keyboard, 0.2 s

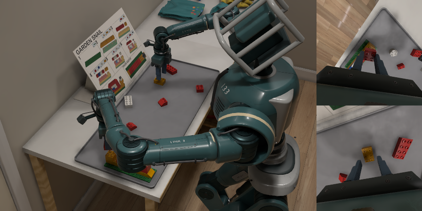R 9 1132 1538, 1 100 0, 45 0 89, 46. L -187 1076 1043, -2 100 -1, -3 1 100, 30. Base. Camera 1188, 0 65 76, 100 1 0

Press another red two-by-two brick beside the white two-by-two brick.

L> d25 f2 s8 e16 x12
